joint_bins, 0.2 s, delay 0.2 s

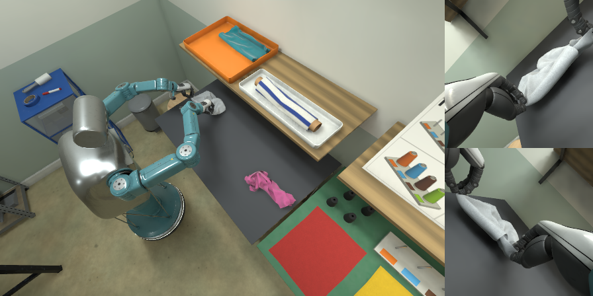R joints 107 15 -92 78 52 -59 60, 697 1 81, 17 5 -98, 95 28 17, 0, tips 16 41 124, 21 55 126, 5 55 125. L joints 87 41 -65 96 42 -74 51, 682 209 69, 13 0 -99, -99 0 -13, 0, tips 15 -44 122, 23 -55 124, 4 -53 123. Torso joints 149. Base. Camera 367 -798 1073, 21 47 -86, 79 -59 -13

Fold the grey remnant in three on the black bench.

112 123 148 119 119 121 112 0 128 128 128 128 128 128 128 128 128 118 121 141 122 121 125 119 0 128 128 128 128 128 128 128 128 128 143 128 128 128
